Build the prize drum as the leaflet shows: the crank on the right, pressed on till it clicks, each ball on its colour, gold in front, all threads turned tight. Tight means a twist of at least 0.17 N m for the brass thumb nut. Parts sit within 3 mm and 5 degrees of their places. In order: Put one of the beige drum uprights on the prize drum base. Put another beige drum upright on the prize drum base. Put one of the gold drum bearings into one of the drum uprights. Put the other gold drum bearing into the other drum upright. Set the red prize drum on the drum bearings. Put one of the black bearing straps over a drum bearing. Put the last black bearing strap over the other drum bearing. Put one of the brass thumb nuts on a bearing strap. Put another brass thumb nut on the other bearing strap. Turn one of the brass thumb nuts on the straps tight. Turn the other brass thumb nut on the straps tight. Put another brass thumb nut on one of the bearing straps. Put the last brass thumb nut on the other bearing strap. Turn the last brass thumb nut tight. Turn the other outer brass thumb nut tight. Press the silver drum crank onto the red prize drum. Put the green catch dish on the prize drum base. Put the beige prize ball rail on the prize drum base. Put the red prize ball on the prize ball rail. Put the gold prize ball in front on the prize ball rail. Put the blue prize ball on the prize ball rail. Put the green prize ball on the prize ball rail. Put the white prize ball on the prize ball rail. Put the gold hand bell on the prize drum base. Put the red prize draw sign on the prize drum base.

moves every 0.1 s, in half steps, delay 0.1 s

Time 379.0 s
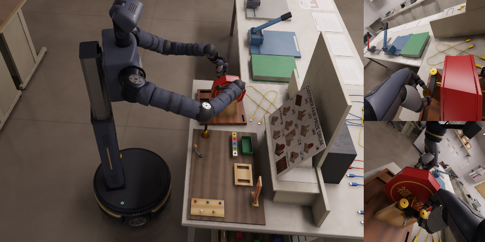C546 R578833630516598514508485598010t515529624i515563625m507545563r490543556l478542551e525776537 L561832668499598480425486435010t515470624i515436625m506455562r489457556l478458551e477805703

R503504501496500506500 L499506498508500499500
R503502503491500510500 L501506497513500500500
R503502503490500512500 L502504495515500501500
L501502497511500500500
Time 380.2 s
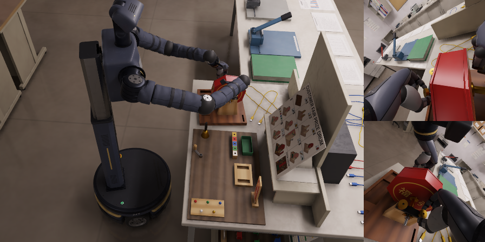C546 R579834630500600502509498600009t515530624i515563625m507545563r490543556l478542551e527773547 L562833668500600500425500434010t515470624i515437625m506455562r489457556l478458551e481804700

hold
hold
L500498500
R502502499 L502494499
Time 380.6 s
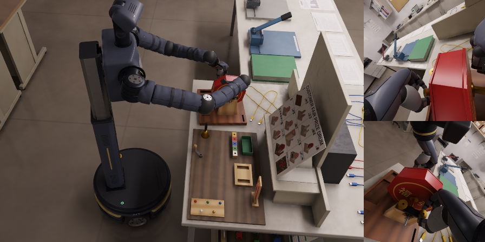C546 R579834630500600502509498600009t515530624i515563625m507545563r490543556l478542551e527773548 L562833668500600501425501434010t515470624i515437625m506455562r489457556l478458551e481804700

L502488499
L502486499500506500500e503488509
L506490500498536501500
R500502500 L511496502499570503500
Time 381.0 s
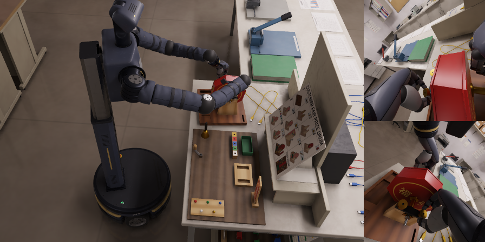C546 R579834630500600502509498600009t515530624i515563625m507545563r490543556l478542551e527773548 L562831667500600501424501435010t515470624i515437625m506455562r489457556l478458551e481803701

L514498503498586501500
L513498501497588499500
L513498500497588499500
L515498501499588498500
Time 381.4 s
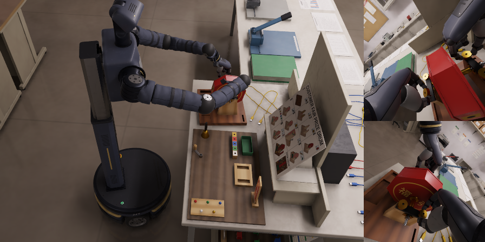C546 R579834631500600502509498600009t515530624i515563625m507545563r490543556l478542551e527773548 L564831667499600500401499489010t515470624i515437625m506455562r489457556l478458551e476799711

L515498501499588498500
Rt501510497 L515500501498588501500
L515498501498588501500
L515498501497588499500
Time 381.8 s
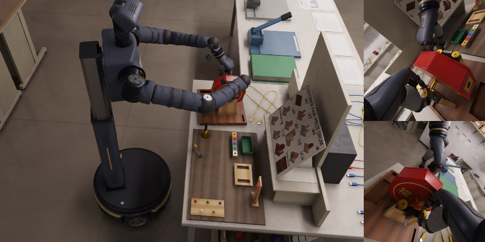C546 R579834630500600502509498600009t515530624i515563625m507545563r490543556l478542551e527773548 L567831667499600501415498553010t515470624i515437625m506455562r489457556l478458551e477793715

L515498499497588499500
L515498499497582499500
L510498498499550498500
L502500499500518500500
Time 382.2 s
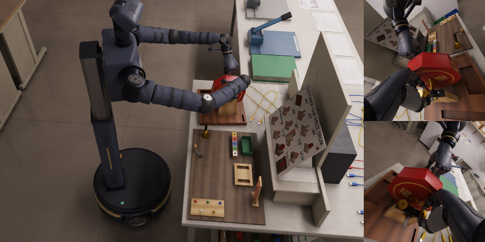C546 R579834630500600502509498600009t515530624i515563625m507545563r490543556l478542551e527773548 L570831668499600500464500593010t515470624i515437625m506455562r489457556l478458551e488787706

hold
hold
hold
L502500499
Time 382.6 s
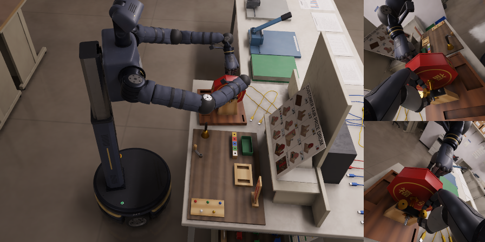C546 R579834630500600502509498600009t515530624i515563625m507545563r490543556l478542551e527773548 L570830667499600500472500596010t515470624i515437625m506455562r489457556l478458551e490786704

hold
hold
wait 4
L501502502
hold
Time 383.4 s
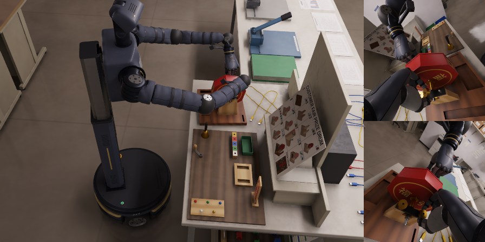C546 R579834630500600502509498600009t515530624i515563625m507545563r490543556l478542551e527773548 L571830667499600500472500596010t515470624i515437625m506455562r489457556l478458551e490786704

L500500500
hold
L500502500500502500500
L497508499499508498500
L497512499499510498500
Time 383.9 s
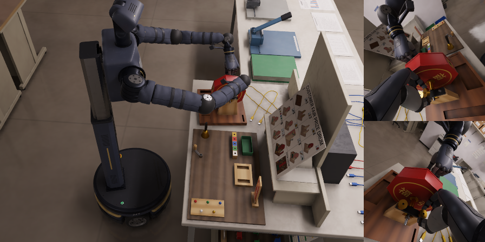C546 R579834630500600502509498600009t515530624i515563625m507545563r490543556l478542551e527773548 L571831668500600500473500596010t515470624i515437625m506455562r489457556l478458551e490786704

L500512500
L500508500
L500506500
L498506501
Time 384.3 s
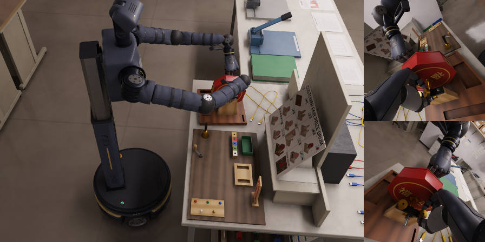C546 R579834630500600502509498600009t515530624i515563625m507545563r490543556l478542551e527773548 L570833667500600500477500597010t515470624i515437625m506455562r489457556l478458551e491787703

hold
L498502501
L496502500
L496502500
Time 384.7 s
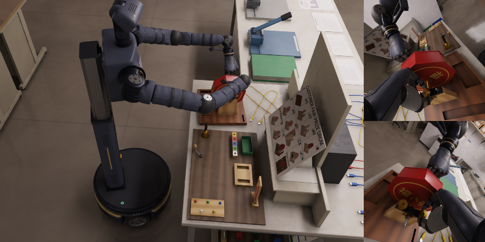C546 R579834630500600502509498600009t515530624i515563625m507545563r490543556l478542551e527773548 L570834668500600500477500597010t515470624i515437625m506455562r489457556l478458551e490787703

L496502500
L496504500
L494504500
hold
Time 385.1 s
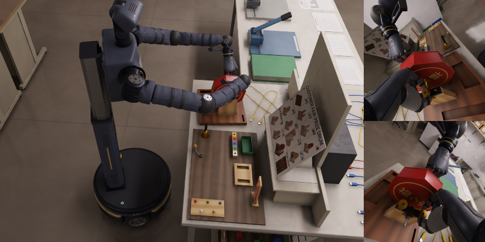C546 R579834630500600502509498600009t515530624i515563625m507545563r490543556l478542551e527773548 L569834667501600500477500597010t515470624i515437625m506455562r489457556l478458551e489788704

L496502501
hold
hold
hold
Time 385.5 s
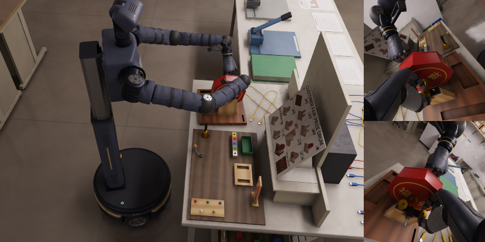C546 R579834630500600502509498600009t515530624i515563625m507545563r490543556l478542551e527773548 L568834667500600500477500597010t515470624i515437625m506455562r489457556l478458551e489789705

L500494500
L500486500
L500480500
L500480500500494500500
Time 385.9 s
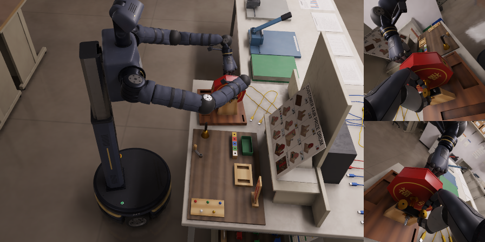C546 R579834630500600502509498600009t515530624i515563625m507545563r490543556l478542551e527773548 L568833668500600500477500597010t515470624i515437625m506455562r489457556l478458551e489788705

L498486501500462504500
L494494502498428507500e456514548
L492496501498414507500
L490498502498412507500
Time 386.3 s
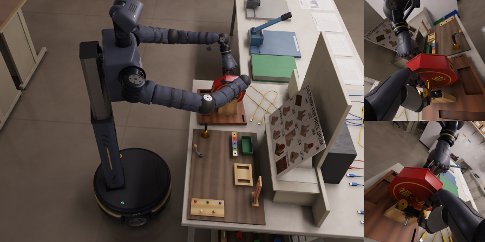C546 R579834630500600502509498600009t515530624i515563625m507545563r490543556l478542551e527773548 L567830668498600499450499587010t515470624i515437625m506455562r489457556l478458551e484789711

L492498501498410505500
L493498498498410507500
L493496498498410507500
Rt502511497i501491498 L492496503498410507500
